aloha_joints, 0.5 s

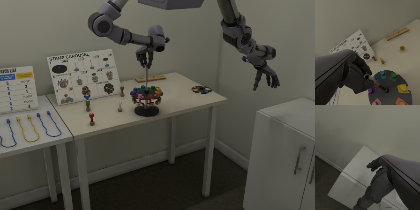R joints 33 -16 36 152 35 -158, 604 17 991, 0 0 -100, 100 0 0, 96, tips 15 -12 123, 26 105 124, 5 106 125, -16 106 122, -40 102 103. L joints -50 4 124 -35 -83 111, 102 395 1076, 4 2 -100, 18 -98 -2, 12, tips 15 -32 124, 21 -59 125, 5 -60 125, -12 -42 57, -28 -39 52. Torso joints 769. Base. Camera -694 -1136 1608, 45 80 -41, 87 -49 1
[-0.869, 0.064, 2.160, -0.616, -1.446, 1.937, 0.13, 0.015, -0.032, 0.124, 0.021, -0.059, 0.125, 0.005, -0.060, 0.125, -0.012, -0.042, 0.057, -0.028, -0.039, 0.052, 0.579, -0.276, 0.628, 2.651, 0.615, -2.749, 1.00, 0.015, -0.012, 0.123, 0.026, 0.105, 0.124, 0.005, 0.106, 0.125, -0.016, 0.106, 0.122, -0.040, 0.102, 0.103, 0.769, 0.000, 0.000, 0.000]

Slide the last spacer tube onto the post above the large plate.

[-0.799, 0.050, 1.919, -0.644, -1.301, 2.032, 0.00, 0.014, -0.039, 0.122, 0.022, -0.057, 0.124, 0.005, -0.056, 0.124, -0.012, -0.042, 0.057, -0.027, -0.040, 0.052, 0.579, -0.276, 0.627, 2.651, 0.615, -2.749, 1.00, 0.015, -0.012, 0.123, 0.026, 0.105, 0.124, 0.005, 0.106, 0.125, -0.016, 0.106, 0.122, -0.040, 0.102, 0.103, 0.769, 0.000, 0.000, 0.000]
